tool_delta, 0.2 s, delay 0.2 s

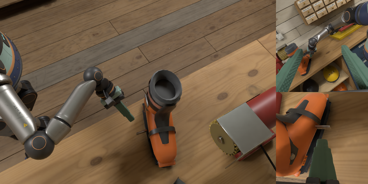R 47 1021 463, 61 71 -35, -78 48 -40, 0. L -302 739 956, 20 7 -98, -92 35 -16, 80. Camera 1130, 6 87 49, 100 -7 0

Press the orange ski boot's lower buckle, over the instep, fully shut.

R509505550499500501501 L500500500
